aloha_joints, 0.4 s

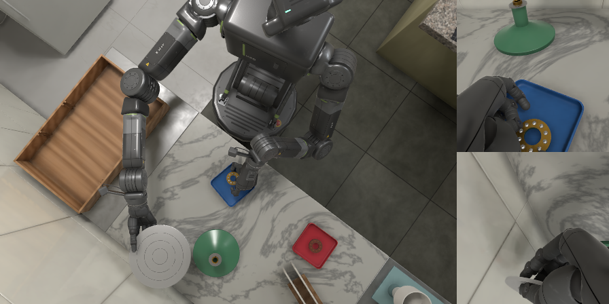R joints 85 19 -68 53 -110 31 4, 820 -90 175, 86 45 24, 19 16 -97, 0, tips 16 37 124, 23 51 125, 2 53 125, -11 54 121, -26 52 109. L joints 38 19 -34 125 11 -101 77, 491 85 25, 21 -41 -89, -90 -44 0, 37, tips 15 -11 113, 15 -83 114, 6 -44 74, -10 -40 66, -21 -39 59. Torso joints 223. Base. Camera 478 73 1108, -7 -4 -100, -45 89 -1
[0.670, 0.335, -0.595, 2.189, 0.193, -1.769, 1.352, 0.39, 0.015, -0.011, 0.113, 0.015, -0.083, 0.114, 0.006, -0.044, 0.074, -0.010, -0.040, 0.066, -0.021, -0.039, 0.059, 1.492, 0.336, -1.181, 0.917, -1.922, 0.544, 0.066, 0.00, 0.016, 0.037, 0.124, 0.023, 0.051, 0.125, 0.002, 0.053, 0.125, -0.011, 0.054, 0.121, -0.026, 0.052, 0.109, 0.223, 0.000, 0.000, 0.000]

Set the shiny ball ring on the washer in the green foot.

[0.635, 0.349, -0.604, 2.175, 0.175, -1.726, 1.350, 0.39, 0.015, -0.011, 0.113, 0.015, -0.083, 0.114, 0.006, -0.044, 0.074, -0.010, -0.040, 0.066, -0.021, -0.040, 0.059, 1.490, 0.337, -1.177, 0.918, -1.915, 0.542, 0.067, 0.00, 0.024, 0.069, 0.109, 0.019, 0.035, 0.118, 0.005, 0.039, 0.118, -0.011, 0.051, 0.120, -0.027, 0.050, 0.108, 0.223, 0.000, 0.000, 0.000]
